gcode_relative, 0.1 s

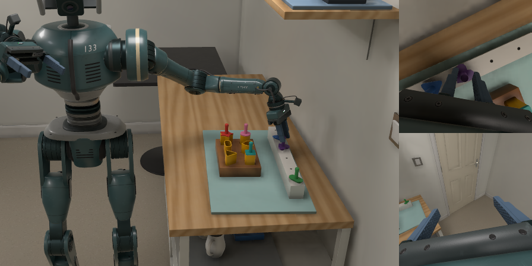R 446 -26 1347, 61 72 -32, 79 -57 23, 110. L 44 773 916, 22 27 -94, 76 -64 0, 30. Base. Camera 1718 244 1797, -89 10 -45, 10 99 2

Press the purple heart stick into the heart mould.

T2 G91 G1 X0.4 Y0.0 Z-8.3 A0.0 B-0.5 C0.0 S22.0
